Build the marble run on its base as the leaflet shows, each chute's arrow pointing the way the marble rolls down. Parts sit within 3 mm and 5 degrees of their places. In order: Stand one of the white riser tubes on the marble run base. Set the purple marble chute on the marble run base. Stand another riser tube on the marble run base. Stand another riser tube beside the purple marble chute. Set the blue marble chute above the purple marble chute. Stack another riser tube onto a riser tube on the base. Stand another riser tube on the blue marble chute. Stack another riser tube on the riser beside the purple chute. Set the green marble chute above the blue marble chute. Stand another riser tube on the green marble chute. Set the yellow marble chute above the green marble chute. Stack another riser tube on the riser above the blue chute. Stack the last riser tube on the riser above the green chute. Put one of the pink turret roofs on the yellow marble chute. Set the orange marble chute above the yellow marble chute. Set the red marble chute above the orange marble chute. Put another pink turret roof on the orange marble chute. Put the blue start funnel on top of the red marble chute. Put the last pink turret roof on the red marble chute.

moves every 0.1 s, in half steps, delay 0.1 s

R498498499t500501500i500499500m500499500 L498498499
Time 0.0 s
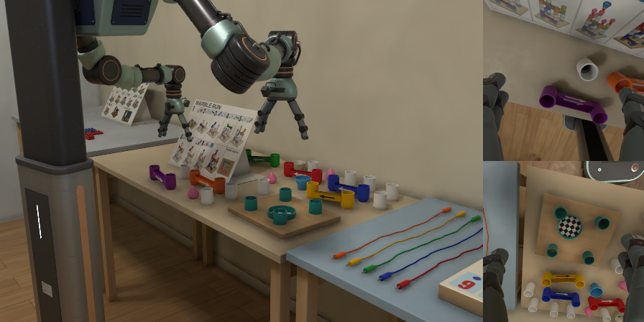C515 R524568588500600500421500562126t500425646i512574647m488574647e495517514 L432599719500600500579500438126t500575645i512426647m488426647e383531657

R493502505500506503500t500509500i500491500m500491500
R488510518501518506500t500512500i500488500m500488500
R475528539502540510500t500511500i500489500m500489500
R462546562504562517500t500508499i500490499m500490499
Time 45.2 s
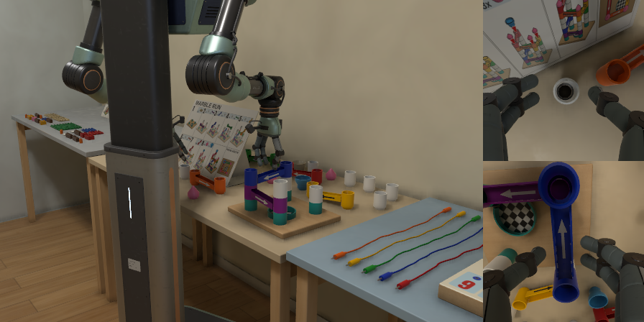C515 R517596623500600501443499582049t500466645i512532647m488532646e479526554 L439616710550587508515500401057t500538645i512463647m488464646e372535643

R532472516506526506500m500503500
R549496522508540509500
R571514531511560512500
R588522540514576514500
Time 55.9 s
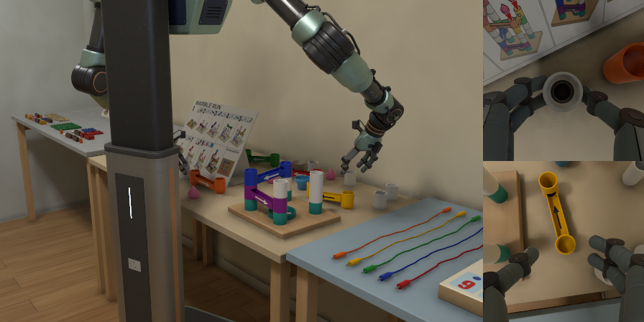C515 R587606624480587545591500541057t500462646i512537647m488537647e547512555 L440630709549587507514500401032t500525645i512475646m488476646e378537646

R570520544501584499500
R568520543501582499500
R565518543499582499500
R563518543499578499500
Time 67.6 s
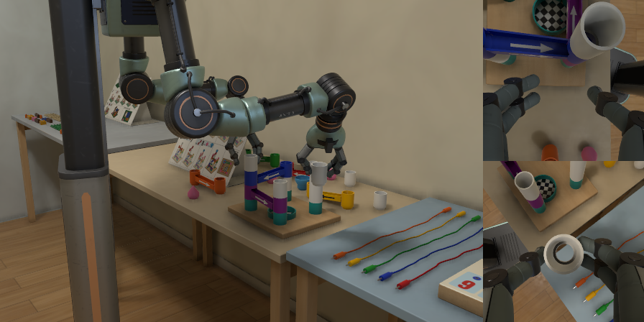C515 R544584547497587550600500506032t500475646i512523646m488525646e471539491 L499600630513592463418489443055t500537645i512465647m488464647e416540627

hold
hold
hold
B500503498
B500511491
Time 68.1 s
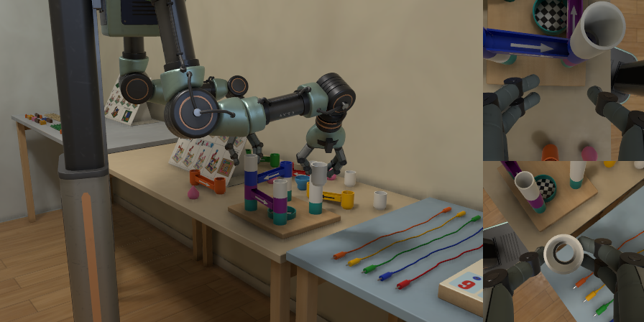C515 R544584547497587550600500506032t500475646i512523646m488525646e471539491 L499600630513592463418489444055t500537645i512465647m488464647e416540627

B499523481
B499535470
B500547461
R493496510i500491498 B500555455
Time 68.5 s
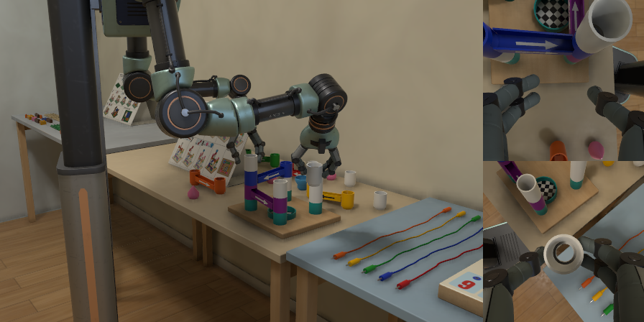C515 R539584549501586550600500498032t500475646i512523646m488525646e462539500 L501600636510592463414489450055t500537645i512465647m488464647e417540640

B500562450
B501566446
B502569442
B501568442
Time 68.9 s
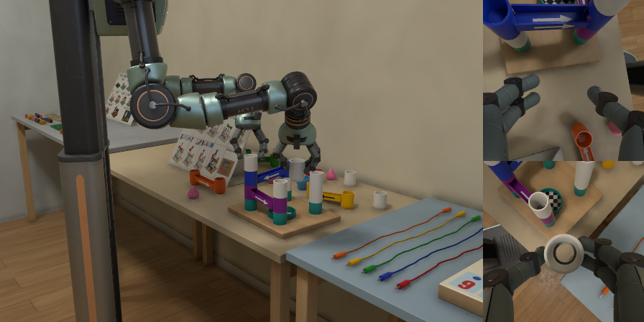C515 R529584558508586550599500483032t500475646i512524646m488525646e445539521 L505600650505592461407489464055t500537645i512465647m488464647e423540666

B501564446
B500560450
B500553456
B500544463
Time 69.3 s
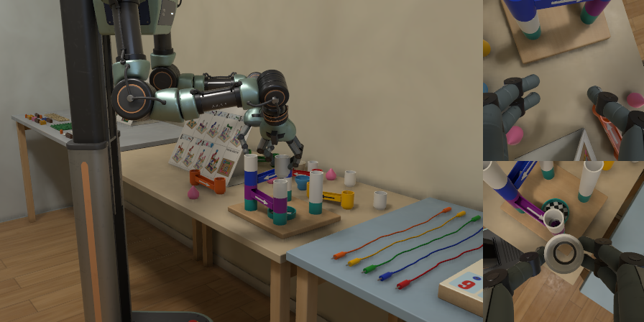C515 R521584568515587547595500469032t500475646i512524646m488525646e433539543 L510600662499592461403489478055t500537645i512465647m488464647e432540689

B500534471
B500522481
B500510491
hold
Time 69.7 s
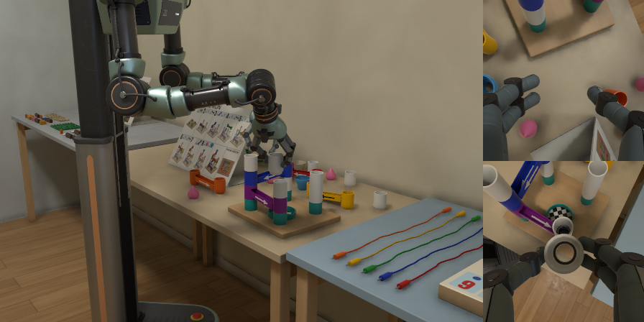C515 R518584572518587546593500463032t500475646i512524646m488525646e428539552 L513600666496592461402489484055t500537645i512465647m488464647e437540698

hold
hold
hold
hold
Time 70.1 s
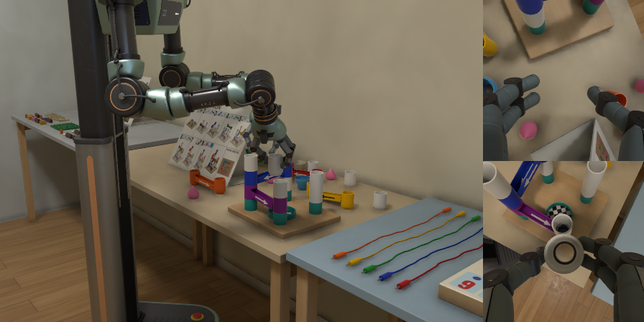C515 R518584571518586547593500463032t500475646i512524646m488525646e428539551 L513600665496592461402489484055t500537645i512465647m488464647e436540698

R505502520
R509510533498500501500
R516516552
R519520561498500501500
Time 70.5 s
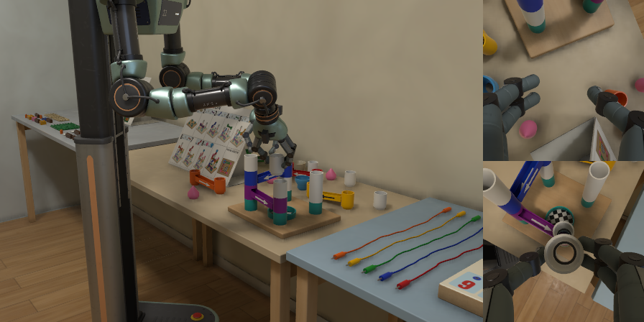C515 R520586577518587546593501463032t500475646i512524646m488525646e431540559 L513600665496592461402489484055t500537645i512465647m488464647e436540698

R515526550498500501500
R509530531
R502526512
R498520501
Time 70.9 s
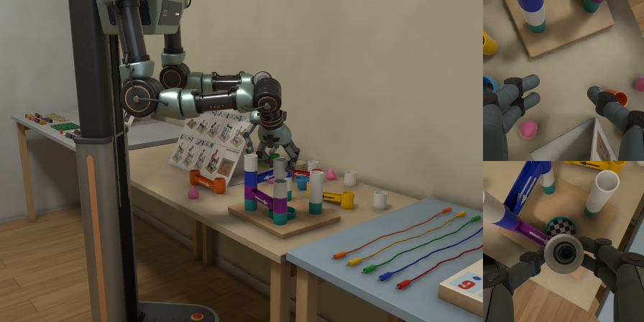C515 R523592585517587545593501463032t500475646i512524646m488525646e433541567 L513600666496592461402489484055t500537645i512465647m488464647e436540698

R497518497
R497514499
hold
R500502500
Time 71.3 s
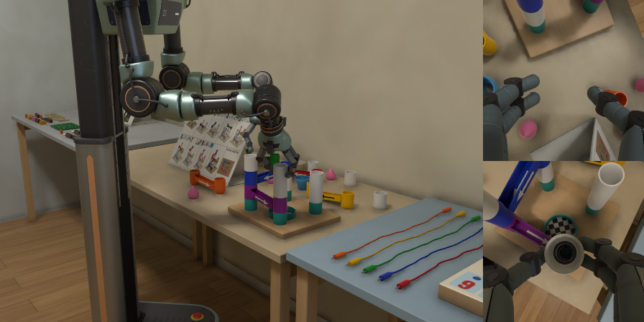C515 R523595584518587545593501463031t500475646i512524647m488525646e433541567 L513600665496592461402489484055t500537645i512465647m488464647e436540698

R498500501
hold
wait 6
R498498501t500506498i500495498m500495499 L510492511501496496500t500499500i500501500m500501500
Rt500499500i500499500m500499500 L526484527503494490500t500494499i500504499m500504499
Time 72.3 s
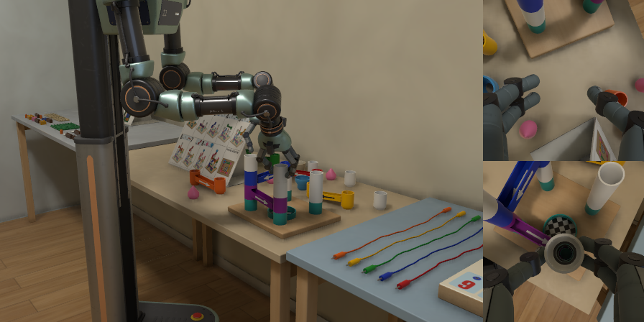C515 R523595584518587545593501463031t500475646i512524647m488525646e433541567 L513600666497592461402490483055t500537645i512465647m488464647e437540699

R498496501t500498500i500502500m500501500 L549470549505488483500t500499500i500501500m500501500
R499492503t500498500i500503500m500503500 L567458564507484478500t500494499i500505499m500505499
R498484501t500497500i500504500m500504500 L576446573506482475500t500500501i500501500m500501500
R498470501t500492500i500508500m500509500 L575444569506482475500t500496500i500503500m500503500
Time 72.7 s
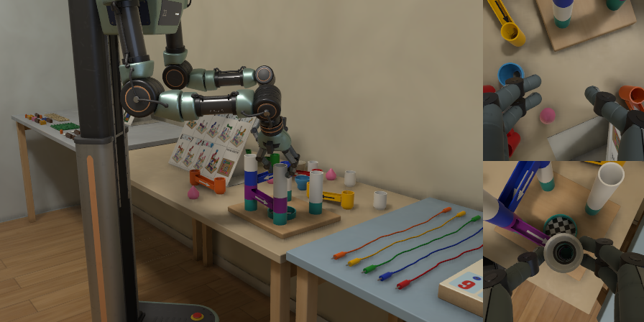C515 R523594585517587545593501463036t500473646i512526647m488527646e433541567 L525593676512593465403502474048t500533645i512468646m488468646e440538710

R497446499t500490500i500509500m500510501 L560454564505484479500t500501501i500500501m500500501
R493428498m500507501 L541474556504486488500t500501500
R481434494498498501500t500496500m500503500 L519506561504484501500i500499500
R463454492494494502500 L502536571505480509500
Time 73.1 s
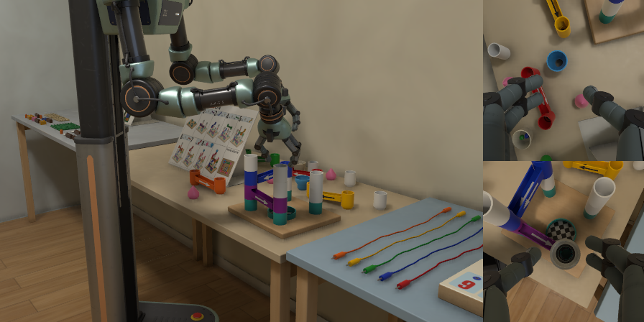C515 R522583584518587545593500463054t500463646i512535647m488536647e433541567 L537586689526592470408515464047t500533646i512468647m488468647e444534721

R434478487490490501500 L486560587508478516500
R409496483488488502500 L477568599509476520500
R395504477486488503500 L472566607509472520500
R397506477486486503500 L469560610510472518500
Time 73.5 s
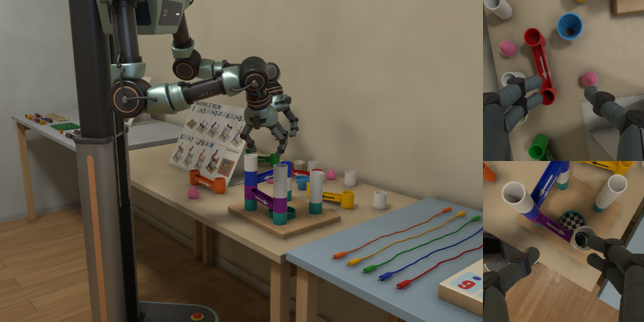C515 R508579581514591540595499469055t500463646i512535647m488536646e419541566 L535598708519596479414506450048t500533645i512468646m488468647e445530728

R415506481488488502500 L464556614510470518500
R442504486492492503500 L462548615512470517500
R472502493 L460542618512470517500
L458536616512470515500
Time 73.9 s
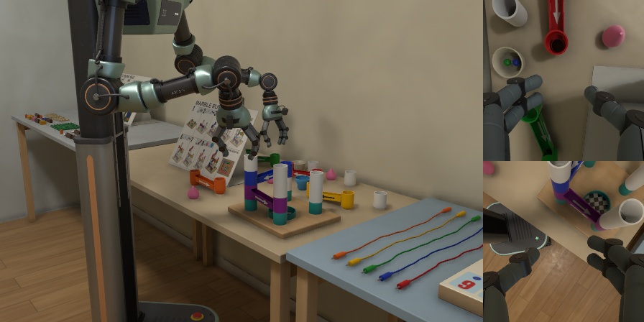C515 R492580578510594534597498476055t500463646i512535647m488536646e408539564 L527610732510599489426500433048t500533645i512468646m488468647e447526734

L455530613511470513500
L454524605512472511500
L463520576509480507500
L475516549508486506500
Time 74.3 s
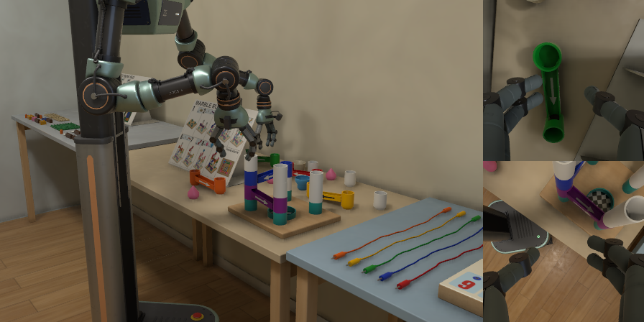C515 R492581578510594534597499476055t500463646i512535647m488536646e408539564 L518616755502600497441499419048t500533645i512468646m488468647e448522739

L487510524
hold
hold
hold
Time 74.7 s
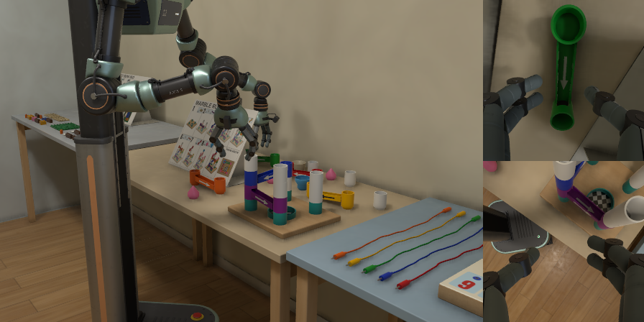C515 R492581578509594534597499476055t500463646i512535647m488536646e408539564 L516619760500600500445500417048t500533645i512468646m488468647e449522738

hold
hold
R497500497 L499496496
R496500495
R496500495
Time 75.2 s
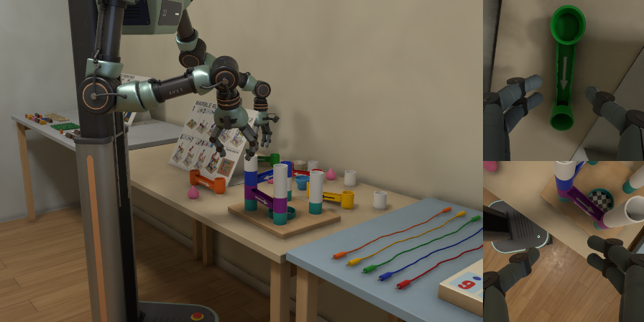C515 R492581578509594534597499476055t500463646i512535647m488536646e408539563 L516618760500600500445500417048t500533645i512468646m488468647e449522738

hold
hold
L497514497t500497500i500503500m500504500
L495532498t500495500i500505500m500505500
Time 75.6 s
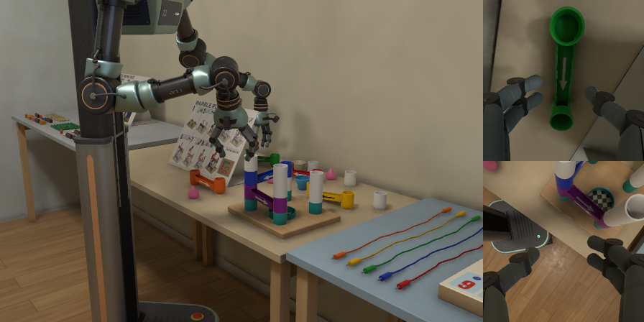C515 R492581577509594534597499476055t500463646i512535647m488536646e408539563 L516618760500600500445500417048t500533645i512468646m488468647e449523738

L497548499t500495500m500505500
L500554500t500495500i500505500m500505500
L499546498t500495500i500505500m500505500
L497530499500500500500t500495500i500505500m500505500
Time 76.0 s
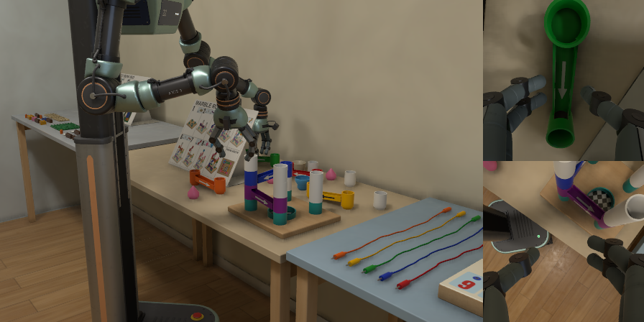C515 R492581577509594534597499476055t500463646i512535647m488536646e408539563 L516629759500600500445500417037t500527645i512473646m488474647e457526731

L497512499t500495500i500505500m500505500
L497502499t500495500i500505500m500505500
Lt500495500i500505500m500505500
Lt500495500i500505500m500505500
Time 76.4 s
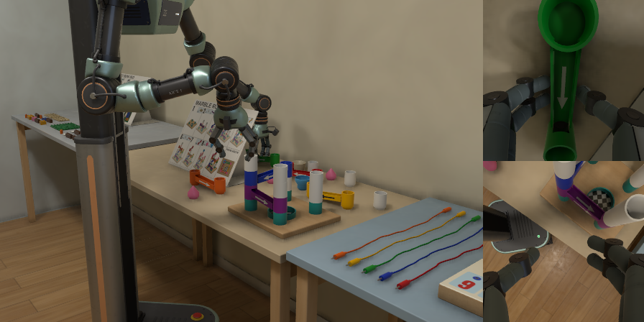C515 R492581577510594534597499476055t500463646i512535647m488536646e408539563 L516632759500600500445500417026t500522646i512479646m488479647e459526730

Lt500499500i500501500m500501500
Lt500494498i500503499m500504498
L499496498t500490496i500507498m500508497
L499488498t500487495i500509497m500510496
L499476496500502500500
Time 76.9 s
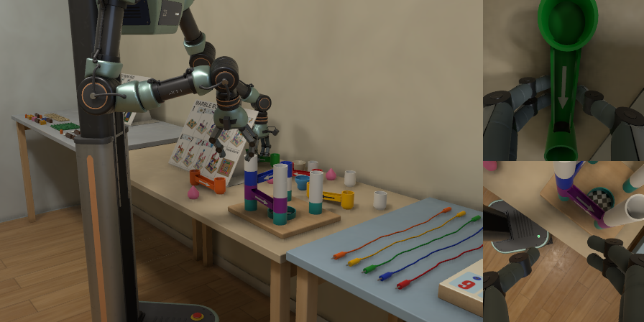C515 R492581577509594534597499476055t500463646i512535647m488536646e408539563 L516631759500600500445500417023t500520645i512480647m488481647e458526731

L496460489498506501500i500510497m500510497
L495446474495510504500
L497436448490522508500i500509497
L499434424485532512500
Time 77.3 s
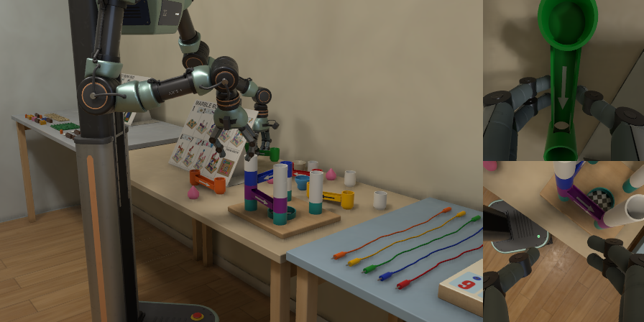C515 R492581577510594534597499476055t500463646i512535647m488536646e408539563 L515621754497600496438495422022t500520645i512481647m488481646e451524735

L498434410481538513500
L499438405480540515500
L498450422483532512500
L498464446488522508500
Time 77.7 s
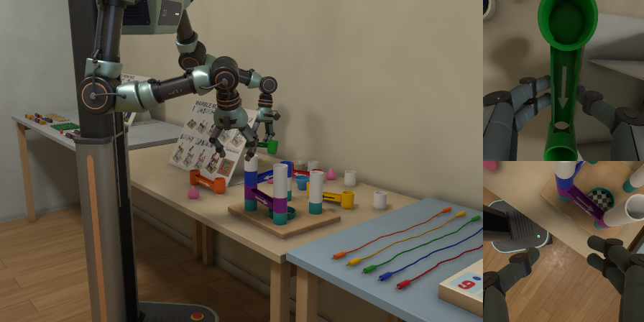C515 R492581577509594534597499476055t500463646i512535647m488536646e408539563 L515610736486598487421480442022t500520645i512481647m488481646e449525734

L497480473493512505500
hold
hold
L497500499
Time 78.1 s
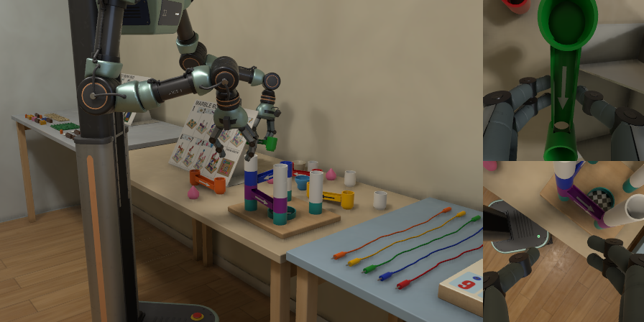C515 R492581577510594534597499476055t500463646i512535647m488536646e408539563 L515607733483597485419477447022t500520645i512481647m488481646e450525734

hold
hold
B501498497
B504495487
B509491472
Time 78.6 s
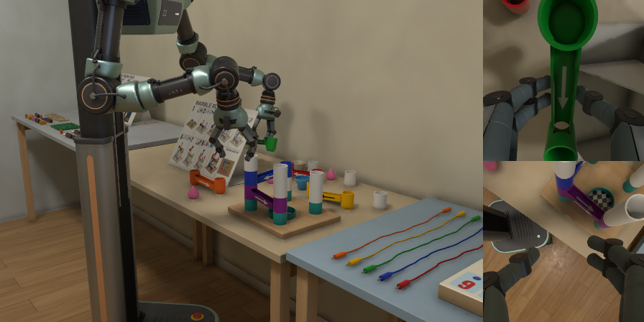C515 R491581577510594533597499476055t500463646i512535647m488536646e407539562 L516608732483597484418477447022t500520645i512481647m488481646e452526732

B513486457
R502502493 B517482444
B519478435
B521476428
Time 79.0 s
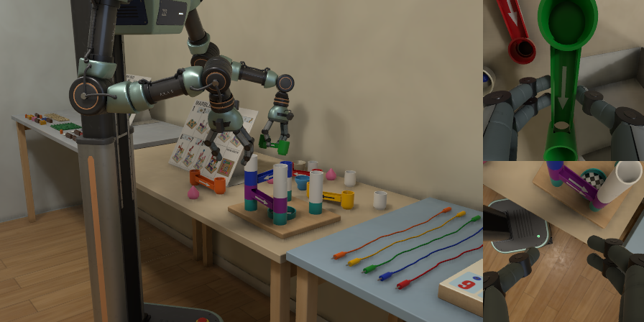C515 R488581560514594532593499463055t500463646i512535647m488536646e403539556 L533608711481597487412477458022t500520645i512481647m488481646e471526718

B522474423
B522475423
B521476427
B519478433
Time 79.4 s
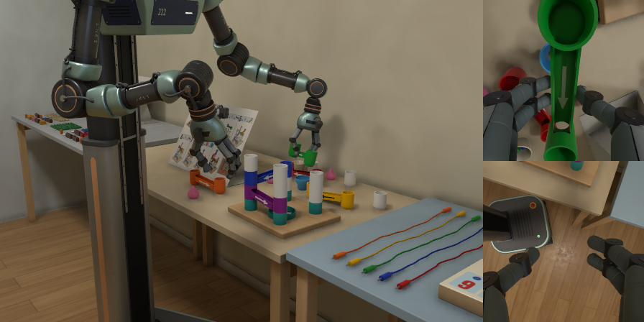C515 R479581534521594528583499444055t500463646i512535647m488536646e394539549 L555608671478597492405477478022t500520645i512481647m488481646e496526692

B517481441
B513485453
B510490467
B506494481
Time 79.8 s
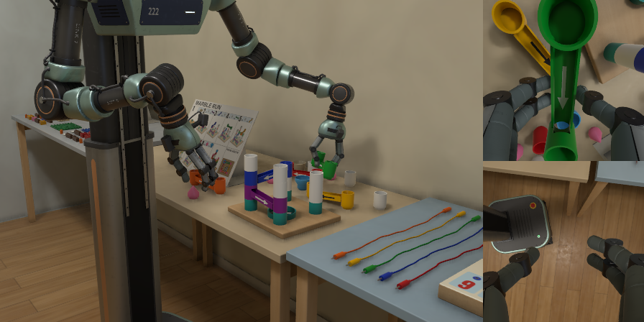C515 R468581516525594525573499431055t500463646i512535647m488536646e387539545 L565607640477597495403477493022t500520645i512481647m488481646e509526672

hold
hold
hold
hold
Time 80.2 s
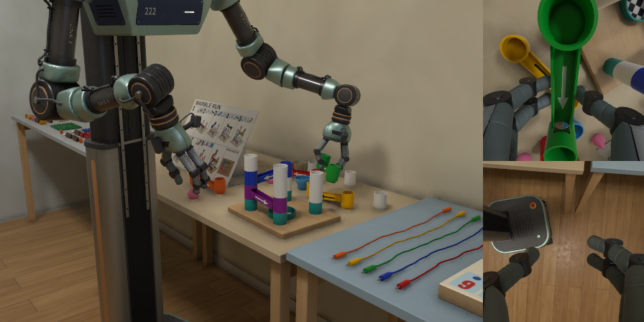C515 R467581515525594524571499430055t500463646i512535647m488536646e387539545 L566608637477597496403477495022t500520645i512481647m488481646e510525671

hold
hold
hold
hold
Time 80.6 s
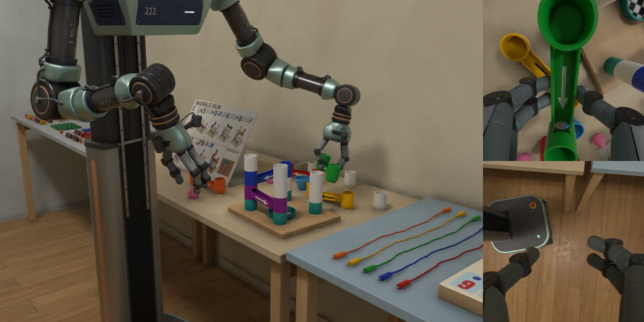C515 R467581514525594524571499430055t500463646i512535647m488536646e387539545 L566608636477597496403477495022t500520645i512481647m488481646e510526671

hold
hold
L497478500
L497458497
